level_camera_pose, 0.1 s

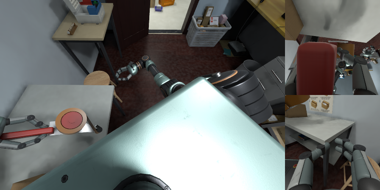R -170 566 417, -85 14 -51, -53 -15 83, 13, tips 0 -15 145, 12 14 146, -12 15 147. L -379 381 31, 52 85 8, -13 -2 99, 16, tips 0 18 145, 12 -16 147, -12 -15 146. Base. Camera 588, 0 90 44, 100 0 0
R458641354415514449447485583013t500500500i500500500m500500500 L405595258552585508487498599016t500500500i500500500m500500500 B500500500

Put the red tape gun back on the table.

R458647354415514449447485583013 L405600258552585509487497599001t500477489i500516494m500518492
